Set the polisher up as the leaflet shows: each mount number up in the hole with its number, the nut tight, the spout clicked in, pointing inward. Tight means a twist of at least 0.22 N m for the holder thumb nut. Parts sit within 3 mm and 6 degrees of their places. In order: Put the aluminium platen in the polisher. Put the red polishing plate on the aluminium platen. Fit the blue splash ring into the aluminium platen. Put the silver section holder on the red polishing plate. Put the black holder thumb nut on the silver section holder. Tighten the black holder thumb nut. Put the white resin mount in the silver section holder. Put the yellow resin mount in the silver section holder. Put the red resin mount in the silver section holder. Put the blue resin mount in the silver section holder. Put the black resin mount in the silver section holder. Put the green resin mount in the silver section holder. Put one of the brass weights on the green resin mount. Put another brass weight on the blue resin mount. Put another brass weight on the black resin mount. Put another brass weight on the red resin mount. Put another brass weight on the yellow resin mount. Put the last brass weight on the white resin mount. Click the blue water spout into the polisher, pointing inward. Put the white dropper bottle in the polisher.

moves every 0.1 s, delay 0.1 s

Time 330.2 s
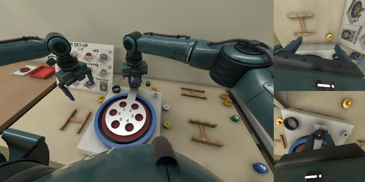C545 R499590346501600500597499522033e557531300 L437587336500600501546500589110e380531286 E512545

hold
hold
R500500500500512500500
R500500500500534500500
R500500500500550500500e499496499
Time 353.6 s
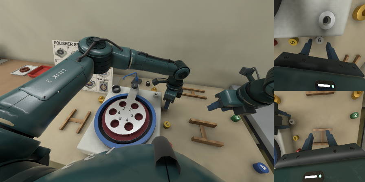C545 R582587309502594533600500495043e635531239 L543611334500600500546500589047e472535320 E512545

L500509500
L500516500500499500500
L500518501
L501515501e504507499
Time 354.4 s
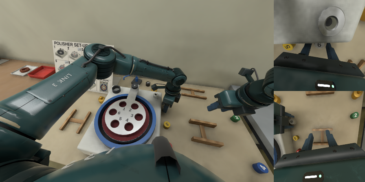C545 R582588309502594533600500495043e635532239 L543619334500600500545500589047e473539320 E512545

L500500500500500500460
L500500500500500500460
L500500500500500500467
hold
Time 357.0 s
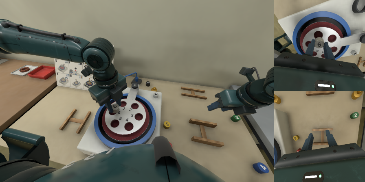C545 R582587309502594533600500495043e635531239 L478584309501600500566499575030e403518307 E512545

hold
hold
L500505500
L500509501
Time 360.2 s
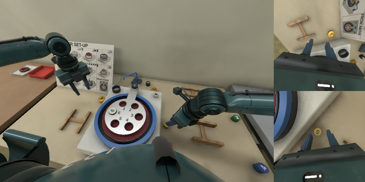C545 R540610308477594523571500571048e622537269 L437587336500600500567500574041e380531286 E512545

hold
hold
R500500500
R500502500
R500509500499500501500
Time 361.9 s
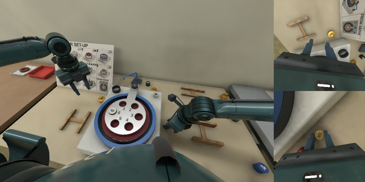C545 R538619308474594522567501574030e620542272 L437587336500600500567500574041e380531286 E512545

R500499500
R500491500
R500479500
R500466500
R498456500e502473496
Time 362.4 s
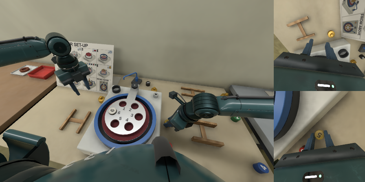C545 R538613308474594522567501574030e620540271 L437587336500600500567500574041e380531286 E512545

R492452498
R483453497
R473458495
R466463493
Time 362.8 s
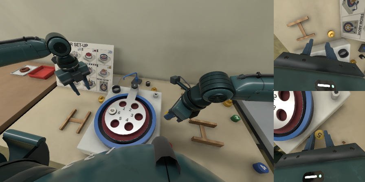C545 R534593307474594522567501574030e619529271 L437587336500600500567500574041e380531286 E512545

R460469492
R456475491e463477526
R453482491e458478526
R451486490
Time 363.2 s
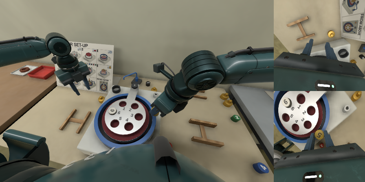C545 R516581304475594522567501574030e607520281 L437587336500600500567500574041e380531286 E512545

R450491490
R450496490
R450502490
R452507490
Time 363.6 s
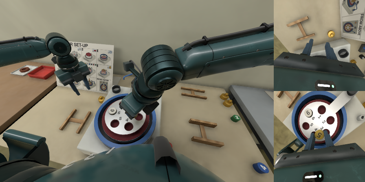C545 R495578300475594522567501574030e586514291 L437587336500600500567500574041e380531286 E512545

R461514492e458503511
R472518494e468504507
R486513497
hold
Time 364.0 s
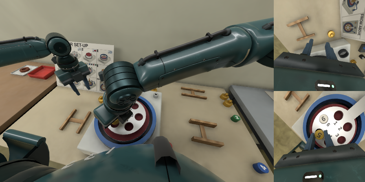C545 R481584296475594522567501574030e568515296 L437587336500600500567500574041e380531286 E512545

hold
hold
R500505500
R500510500500500499500
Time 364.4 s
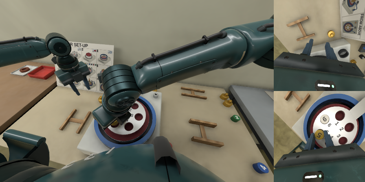C545 R480584296474594522567501574030e567515296 L437587336500600500567500574041e380531286 E512545

R500511500
R500509500
R500510500
R500511500
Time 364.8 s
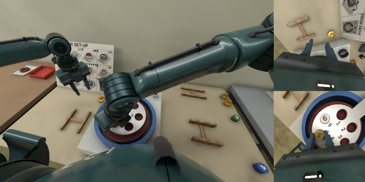C545 R480589296475594522567500574030e565517297 L437587336500600500567500574041e380531286 E512545

R500507500
hold
hold
R500500500
R500500500500500500511
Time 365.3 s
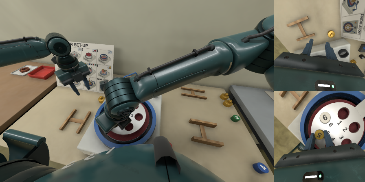C545 R480591296475594522567500574030e565519298 L437587336500600500567500574041e380531286 E512545

hold
hold
hold
R500499500 L502499499500500500507
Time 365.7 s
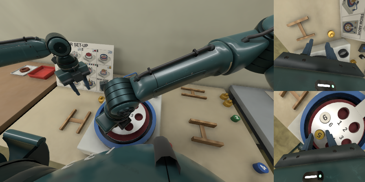C545 R480591296475594522567500574041e565519298 L437587336500600500567500574041e380531286 E512545

R500491500 L513493493
R504482501500501500507 L527486486e508488510
R522482506499505499500 L538484480e512485515
R542488510498509498500 L544486477e518483520
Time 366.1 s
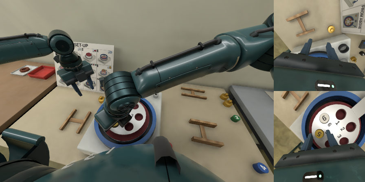C545 R482587297476594523568500573048e566517297 L445584332500600501567500574048e382529288 E512545

R554494510497511498500 L547491475e522483523
R558498509497511497500 L548493475e526482525
R558501507497511497500 L548495475e529483526
R558502506497511497500 L548497475e534484527
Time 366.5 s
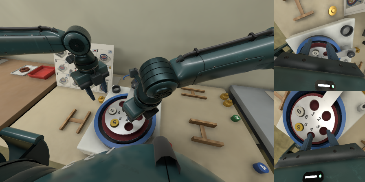C545 R504584301482596522579500562048e585515292 L464580321499600501567500574048e391522297 E512545

R559503503496512497500 L548500475e539485527
R559504501496512498500 L547501475499500499500e542485524
R558505499497511498500 L547503475e546486522
R558505497497511498500 L547504475e550488520
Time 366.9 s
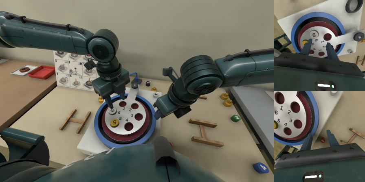C545 R529586302488597520588501547048e606516281 L484580311499600500567500574048e408515309 E512545

R558505495496512498500 L547506475e553491518
R558506493496512498500 L547507475e555494515
R557508490496511498500 L547510475e556496511
R556509488496511498500 L546512476e556500507
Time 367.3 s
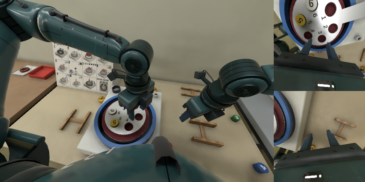C545 R553588299494598516595501532048e623521263 L505583300499600500567500574048e430511316 E512545

R555510485496512498500 L545515476e556503504
R554510483496512498500 L545518477e555507501
R553512480497511499500 L542524478e553511498
R552514478497511499500 L539529480e549516496
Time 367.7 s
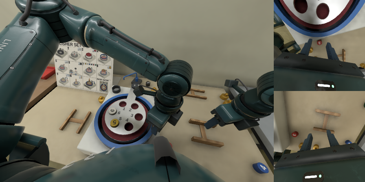C545 R577592293498599511599501516048e634528241 L524590290499600500567500574048e455511318 E512545

R550515475496512499500 L531535484e541520496
R549517473496512499500 L522540489e532522497
R546519471496511499500 L510538495e519520499
R544520469496511499500 L501531499e508515501
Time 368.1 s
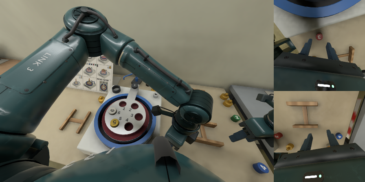C545 R598599282499600506600501499048e636539217 L536605284499600500567500574048e473520317 E512545

R541522468496511499500 L498517501500500499500
R537523469496511500500 L499506501
R529520473497509500500
R521515480498506500500
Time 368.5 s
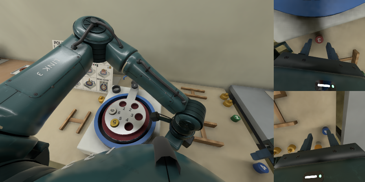C545 R614608269500600501599500483048e632546197 L535611284500600500567500574048e476524317 E512545

R511508490499504500500
R503502497
hold
hold
R500500500 L500508499
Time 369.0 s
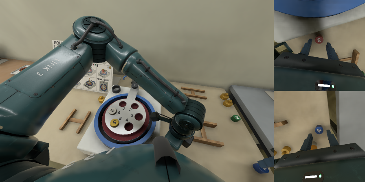C545 R618611265500600500598500478048e629548191 L535611284500600500567500574048e475524317 E512545

L500516499
L500519499
L500516500
L500509500
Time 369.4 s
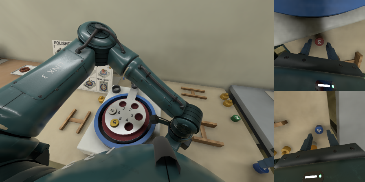C545 R618611265500600500598500478048e629548191 L535616284500600500567500574048e477527317 E512545

L500503500
hold
L500500500500500500460
L500500500500500500460
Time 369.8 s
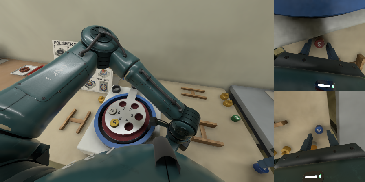C545 R618611265500600500598500478048e629548191 L535619284500600500567500574047e477528317 E512545

L500500500500500500460
L500500500500500500466
hold
hold
L500498500
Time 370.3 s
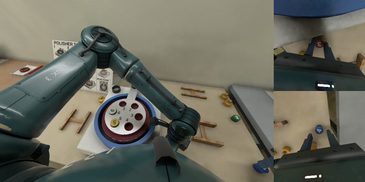C545 R618611265500600500598500478048e629548191 L535619284500600500567500574030e477528317 E512545

L500490500
L500480500
L498468501
L496458503e485475500
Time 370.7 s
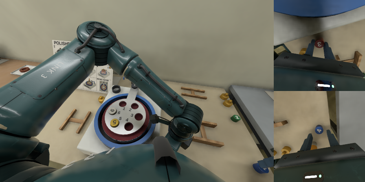C545 R618611265500600500598500478048e629548191 L535613284500600500567500574030e476526317 E512545

L492454505e480472500
Re500503501 L487455508e475476501
L480459512e468477501
L475463515
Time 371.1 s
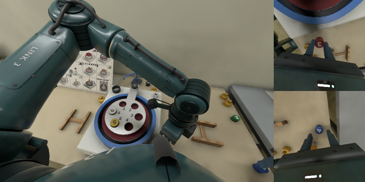C545 R618611265500600500598500478048e629548191 L531594286501600500567499574030e468516317 E512545

L469470519
L465478522
L462488524
L461496524
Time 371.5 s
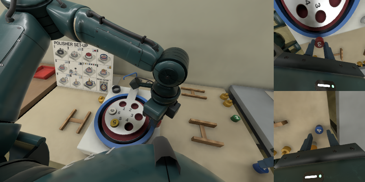C545 R618611265500600500598500478048e629549191 L517582295501600500567500574030e450510318 E512545

L465504522e460505498
L473509517e471505497
L486507509
L495502503
